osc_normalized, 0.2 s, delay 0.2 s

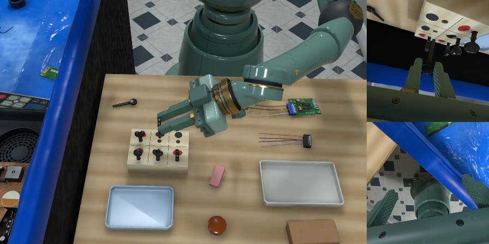R 520 -78 204, 0 0 -100, 0 -100 0, 110. L 717 249 101, 56 -67 -48, 76 65 -2, 21. Camera 1094 542 721, -51 -34 -79, -57 82 2

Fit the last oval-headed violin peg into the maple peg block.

[0.000, 0.000, 0.000, 0.000, 0.000, 0.000, -1.00, 0.004, -0.002, -0.024, 0.000, 0.000, 0.000, 1.00]
